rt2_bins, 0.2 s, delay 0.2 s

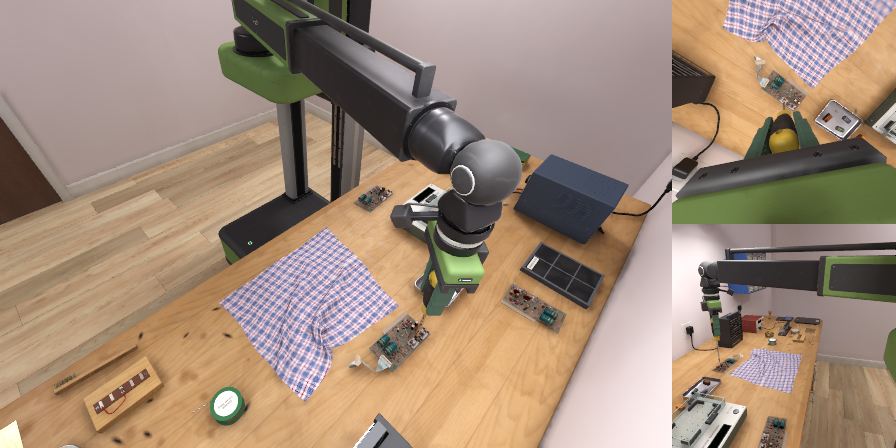R 318 838 178, 0 0 -100, -69 -72 1, 33. Camera 654 931 646, -51 -49 -70, -71 70 3

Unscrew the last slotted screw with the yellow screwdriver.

0 128 127 128 128 128 48 201
